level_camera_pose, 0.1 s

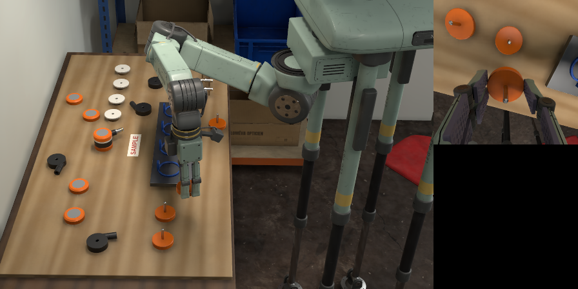R -49 1021 1175, 0 100 -1, -30 1 95, 48. Base. Camera 1932, 1 61 79, 100 -2 0
R488755544500600499470501595048 B500500500

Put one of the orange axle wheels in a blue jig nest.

R483755556500600500470500595043
